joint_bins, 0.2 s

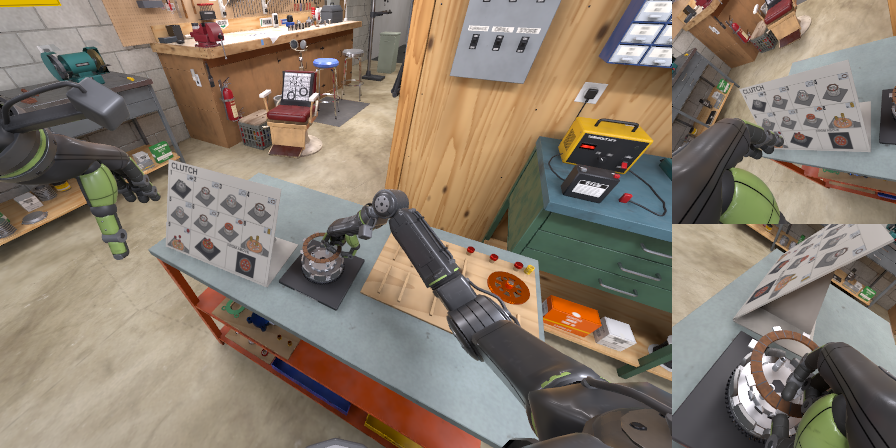R joints 40 19 -22 78 57 -81 -27, 557 -129 115, -11 12 -99, 64 77 2, 7, tips 18 31 107, 18 61 109, 7 45 62, -10 43 56, -22 41 51. L joints 103 53 -66 122 81 -101 65, 424 193 426, 0 0 -100, -100 0 0, 96, tips 15 12 123, 21 -106 124, 4 -106 125, -13 -107 122, -28 -104 102. Torso joints 462. Base. Camera 105 -18 658, 72 -17 -67, -22 -97 0

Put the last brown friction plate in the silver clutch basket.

128 125 125 118 125 130 129 0 128 128 128 128 128 128 128 128 128 128 128 128 128 128 128 128 128 128 128 128 128 128 255 128 128 128 128 128 128 128 128 128 128 128 128 128 128 128 128 128 128 128
